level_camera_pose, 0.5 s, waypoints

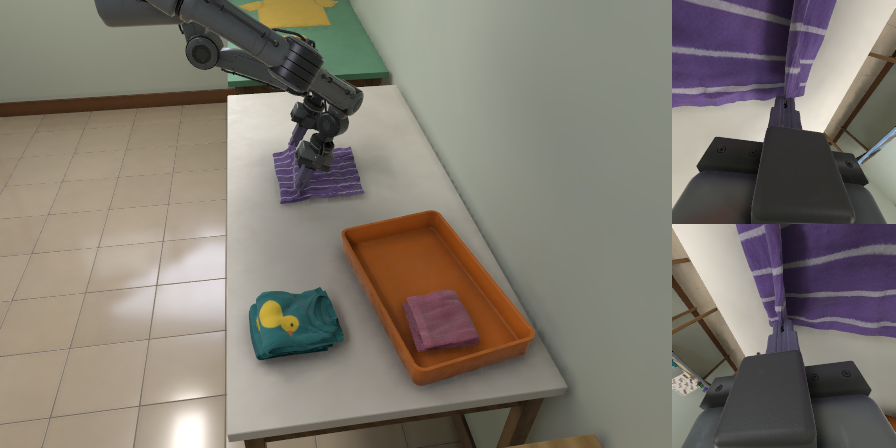R -99 880 1271, -45 89 -7, 88 46 14, 3. L -130 881 1508, -46 89 -7, -88 -46 -14, 3. Base. Camera 933, 0 63 78, 100 0 0
R475720568455589493588546514003 L467720627454589493412454486003 B500500500

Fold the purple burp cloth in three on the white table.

R478724568453588493587548514004 L470724627453588493413453486004
